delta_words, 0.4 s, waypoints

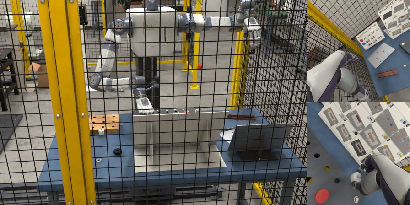R -27 824 1530, 0 100 0, 42 0 -91, 12, tips 15 27 124, 16 64 125, 6 44 63, -10 41 57, -22 41 51. L 527 483 1839, 0 100 0, -16 0 99, 96, tips 15 12 123, 21 -106 124, 4 -106 125, -13 -107 122, -28 -104 102. Base. Camera 910, 0 42 91, 100 0 0

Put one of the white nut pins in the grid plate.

R right 92 away 53 tipaway 0 close 12t504523493i503478492m500500500r500502499l500501500 L right 0 tipaway 0 B500500500
